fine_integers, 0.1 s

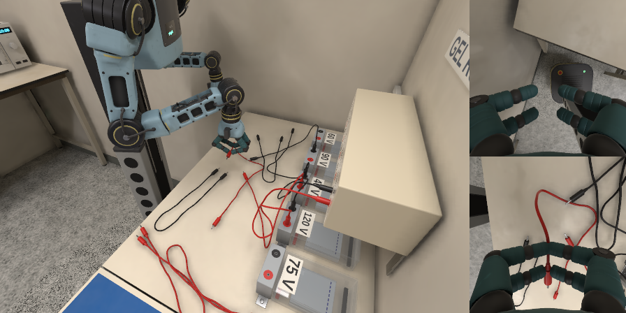R 305 -155 85, 0 0 -100, 97 -23 0, 0, tips 19 -4 107, 19 5 107, -19 10 106, -19 -10 107. L 224 247 57, 14 -1 -99, -6 -100 0, 24, tips 19 20 109, 19 -20 109, -19 -20 109, -19 20 109. Base. Camera 365 -790 580, -6 78 -63, 100 7 -2
30465,-15481,8461,-24617,-19422,1,0,1859,-396,10665,1857,546,10672,-1857,1013,10643,-1857,-973,10650,22396,24673,5650,31241,-923,2161,2364,1856,2004,10891,1857,-1980,10876,-1857,-2036,10903,-1857,2045,10917,0,0,0

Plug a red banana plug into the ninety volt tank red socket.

30170,-15356,8578,-24642,-19441,-23,36,1860,914,9347,1857,-1490,8378,-1857,-1059,8512,-1857,1126,8498,22115,24810,5681,31232,-922,2208,2384,1855,1990,10884,1857,-1973,10886,-1857,-2108,10930,-1857,2091,10894,1180,-575,1
